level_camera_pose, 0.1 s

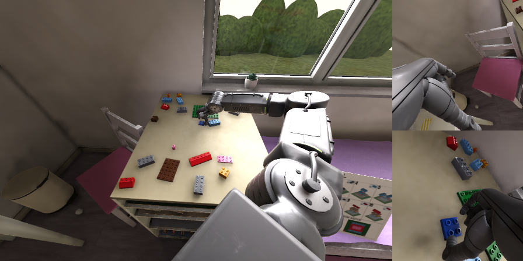R 32 470 574, -1 100 1, -49 -1 87, 26, tips 13 13 90, 13 66 91, 5 37 62, -8 34 55, -18 33 50. L -496 176 75, 0 100 0, 36 0 -93, 61, tips 13 11 103, 13 -89 104, 5 -36 63, -8 -34 56, -18 -33 50. Base. Head -44 43. Camera 1297, 0 68 73, 100 0 0
R508617393499600501451499587026t500500500i500500500m500500500r500500500l500500500 L376544269500600500536500407061t500500500i500500500m500500500r500500500l500500500 B500500500 E500500

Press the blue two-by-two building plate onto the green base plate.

R508619393499600501451499587020t500504500i500496501l501500500 Li501500500m500500501r500500501l500500501
